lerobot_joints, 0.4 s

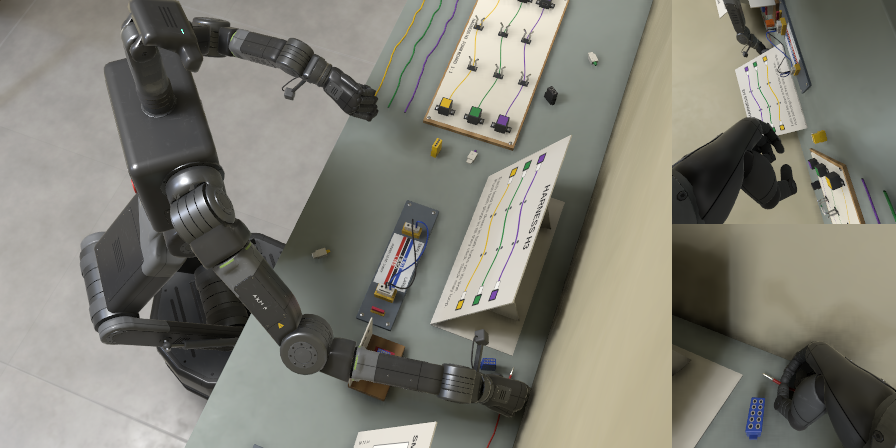R joints 29 48 1 48 60 -46 10, 532 -627 -3, 28 32 -91, 76 -65 0, 0, tips 18 38 107, 19 52 108, 6 44 66, -10 41 58, -21 40 53. L joints 29 37 -41 125 31 -50 -51, 479 75 152, 86 0 -50, 0 100 0, 9, tips 18 -30 106, 18 -64 108, 6 -44 74, -10 -40 66, -21 -39 60. Torso joints 304. Base. Camera 67 -1032 1724, 12 46 -88, 95 -32 -4
{"right_j1.pos": 29.0, "right_j2.pos": 48.2, "right_j3.pos": 0.8, "right_j4.pos": 47.9, "right_j5.pos": 59.6, "right_j6.pos": -46.3, "right_j7.pos": 10.5, "right_grip.pos": 0, "right_thumb_x.pos": 17.9, "right_thumb_y.pos": 38.0, "right_thumb_z.pos": 106.6, "right_index_x.pos": 19.1, "right_index_y.pos": 51.8, "right_index_z.pos": 108.4, "right_middle_x.pos": 6.4, "right_middle_y.pos": 43.7, "right_middle_z.pos": 65.6, "right_ring_x.pos": -9.9, "right_ring_y.pos": 40.8, "right_ring_z.pos": 57.5, "right_little_x.pos": -21.4, "right_little_y.pos": 40.5, "right_little_z.pos": 52.7, "left_j1.pos": 29.2, "left_j2.pos": 37.4, "left_j3.pos": -40.8, "left_j4.pos": 125.4, "left_j5.pos": 30.7, "left_j6.pos": -50.0, "left_j7.pos": -50.5, "left_grip.pos": 9, "left_thumb_x.pos": 17.5, "left_thumb_y.pos": -30.0, "left_thumb_z.pos": 106.2, "left_index_x.pos": 17.9, "left_index_y.pos": -64.0, "left_index_z.pos": 107.7, "left_middle_x.pos": 6.1, "left_middle_y.pos": -43.7, "left_middle_z.pos": 74.4, "left_ring_x.pos": -9.8, "left_ring_y.pos": -40.0, "left_ring_z.pos": 66.1, "left_little_x.pos": -21.5, "left_little_y.pos": -39.0, "left_little_z.pos": 59.6, "t1.pos": 303.6, "forward.pos": 0.0, "left.pos": 0.0, "turn_left.pos": 0.0}

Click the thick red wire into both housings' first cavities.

{"right_j1.pos": 25.9, "right_j2.pos": 54.0, "right_j3.pos": 2.8, "right_j4.pos": 60.6, "right_j5.pos": 58.1, "right_j6.pos": -54.7, "right_j7.pos": 20.6, "right_grip.pos": 0, "right_thumb_x.pos": 18.9, "right_thumb_y.pos": 51.0, "right_thumb_z.pos": 98.7, "right_index_x.pos": 22.1, "right_index_y.pos": 38.7, "right_index_z.pos": 99.5, "right_middle_x.pos": 6.4, "right_middle_y.pos": 44.2, "right_middle_z.pos": 63.2, "right_ring_x.pos": -10.2, "right_ring_y.pos": 42.7, "right_ring_z.pos": 55.7, "right_little_x.pos": -21.2, "right_little_y.pos": 41.1, "right_little_z.pos": 51.1, "left_j1.pos": 29.1, "left_j2.pos": 37.5, "left_j3.pos": -40.7, "left_j4.pos": 125.4, "left_j5.pos": 30.8, "left_j6.pos": -49.9, "left_j7.pos": -50.5, "left_grip.pos": 9, "left_thumb_x.pos": 17.6, "left_thumb_y.pos": -29.9, "left_thumb_z.pos": 106.2, "left_index_x.pos": 18.0, "left_index_y.pos": -64.0, "left_index_z.pos": 107.5, "left_middle_x.pos": 6.0, "left_middle_y.pos": -43.1, "left_middle_z.pos": 74.7, "left_ring_x.pos": -9.9, "left_ring_y.pos": -40.1, "left_ring_z.pos": 66.1, "left_little_x.pos": -21.3, "left_little_y.pos": -39.0, "left_little_z.pos": 59.7, "t1.pos": 303.6, "forward.pos": 0.0, "left.pos": 0.3, "turn_left.pos": 0.0}
